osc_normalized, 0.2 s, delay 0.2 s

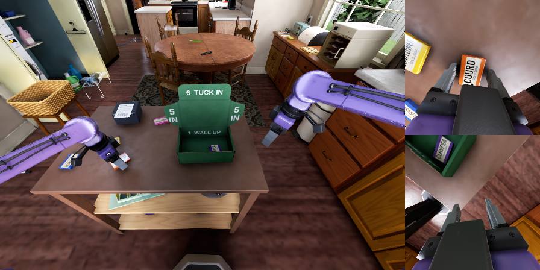R 520 -233 948, 7 18 -98, 81 -59 -5, 60. L 490 368 815, 12 -12 -99, -68 -73 0, 74. Base. Head 2 46. Camera 131 2 1350, 70 2 -72, 3 -100 0

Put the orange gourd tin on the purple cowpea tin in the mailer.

[0.000, 0.000, 0.000, 0.000, 0.000, 0.000, -0.27, -0.005, 0.002, 0.004, 0.001, 0.001, -0.014, -0.42, 0.000, 0.000, 0.000, 0.000, 0.000]
